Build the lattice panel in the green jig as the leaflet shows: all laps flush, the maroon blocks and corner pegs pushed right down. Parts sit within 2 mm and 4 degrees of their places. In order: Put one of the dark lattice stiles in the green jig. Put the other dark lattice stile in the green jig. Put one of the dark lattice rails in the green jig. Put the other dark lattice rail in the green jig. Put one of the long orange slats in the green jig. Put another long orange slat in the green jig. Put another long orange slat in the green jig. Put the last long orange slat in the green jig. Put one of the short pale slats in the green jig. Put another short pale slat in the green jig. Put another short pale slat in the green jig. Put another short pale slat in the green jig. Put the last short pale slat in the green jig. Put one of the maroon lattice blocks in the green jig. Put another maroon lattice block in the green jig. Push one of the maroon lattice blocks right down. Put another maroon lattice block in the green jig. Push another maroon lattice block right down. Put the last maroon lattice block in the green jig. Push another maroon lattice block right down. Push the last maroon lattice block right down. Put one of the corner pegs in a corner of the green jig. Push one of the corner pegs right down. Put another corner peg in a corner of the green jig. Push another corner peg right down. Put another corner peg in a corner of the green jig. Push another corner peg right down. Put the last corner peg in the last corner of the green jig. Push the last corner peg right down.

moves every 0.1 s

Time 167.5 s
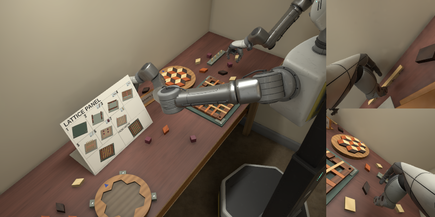C546 R608762609496600503421495561025t514522634i517579635m507547580r489543571e699660609 L449779548471591471578504437020t514475634i517423635m507453580r489457571e511709465

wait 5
L502498500
hold
hold
L501499499
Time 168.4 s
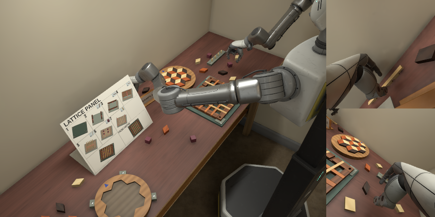C546 R608762609496600503421495561025t514522634i517579635m507547580r489543571e699659609 L449779548471591471578504437020t514475634i517423635m507453580r489457571e511709465

L500500499t500499500
L498503497t501496500i500503500
L495507495
L494511494t501496500i500503500
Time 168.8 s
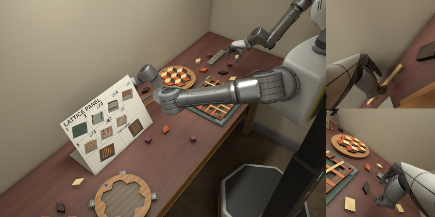C546 R608762609496600503421495561025t514522634i517579635m507547580r489543571e699659609 L448781547471591471578504437016t515471634i517425635m507453580r489457571e511710465

L494513494501501501500t501497500i500503500
L497513496t500497500i499503500
L500511498500500500500t500497500i499503500
L501508499i500504500
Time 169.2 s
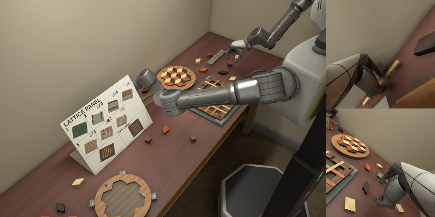C546 R608762609496600503421495561025t514522634i517579635m507547580r489543571e699659609 L446787546471591471577505437011t516468634i516428635m507453580r489457571e513713465

L501505500t500497500i500504500
L501502499t500497500i500504500
Li500504500
L501500499t500497500i500504500
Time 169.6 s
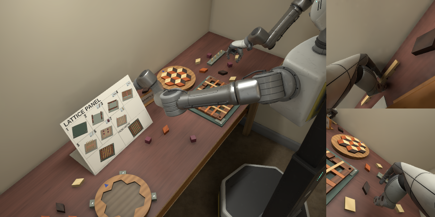C546 R608762609496600503421495561025t514522634i517579635m507547580r489543571e699659609 L446788546471591471577505437005t516465634i517433635m507453580r489457571e513714466

L501500499t500497500i500504500
Lt501497500i501505500
L501498499t501497500i501505500
L501497499t500501500i500501500
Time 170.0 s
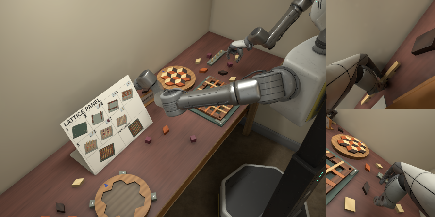C546 R608762609496600503421495561025t514522634i517579635m507547580r489543571e699659609 L446788546471591471577505437001t516462634i517437636m507453580r489457571e513714466

Lt501484495i502516494m500500499r500500499
Lt504467485i506531484m500500497r500500497
L501498499t506456475i509541474m500500496
L502492500t506458475r500500497
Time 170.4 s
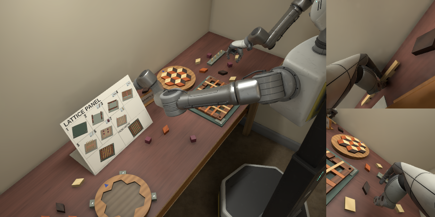C546 R608762609496600503421495561025t514522634i517579635m507547580r489543571e699660609 L446788546471591471577505437000t517460633i517438635m507453577r489457568e513714466

L505484503t506458476i509541474m500500497r500500497
L512473511t505459476i509542473m500500497r500500497e496487505
L520466520t505460478m500500497r500499497e497485511
L527467529t505460477m500500497r500499497e501487521
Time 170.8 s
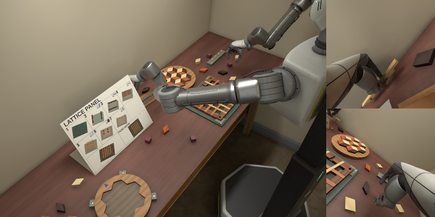C546 R608762609496600503421495561025t514522634i517579635m507547580r489543571e699659609 L452777552470591471577505437000t517458633i517438635m507453573r489456565e511709466

L532472535t505460477m500500497r500499497
L535477538t505460477m500500497r500499497
L537482538t505460477m500500497
L539486535t505460477m500499497r500499498
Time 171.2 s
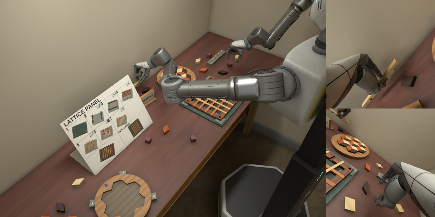C546 R608762609496600503421495561025t514522634i517579635m507547580r489543571e699659609 L467768569471591471577505437000t517458633i517438635m507453569r489455561e514707478

L538490529t505460477r500498499e514500530
L529494521t505461477m500499499e511498523
L519497512t505461477
L509498504t505461477
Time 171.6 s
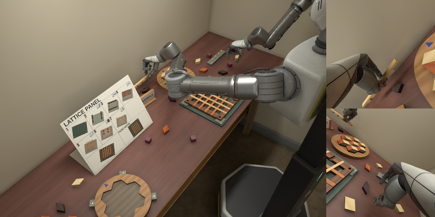C546 R608762609496600503421495561025t514522634i517579635m507547580r489543571e699659609 L478766577471591471577505437000t517458633i517437635m507452568r489453560e518706487

Lt505461478
Lt505461478
Lt505461478
Lt505461478
Lt505461478i510544472
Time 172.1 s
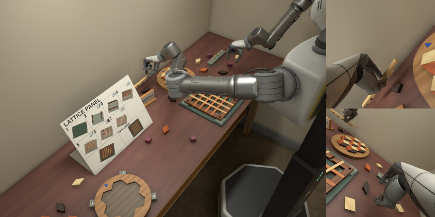C546 R608762609496600503421495561025t514522634i517579635m507547580r489543571e699659609 L478766577471591471577505437000t517458633i517437635m507452568r489453560e518707487

L500499498t505461478
Lt505461478
Lt505461478
Lt505461478
Lt505461478
Lt505461478
R501500500500501500500 L503498499500501500500t505461478
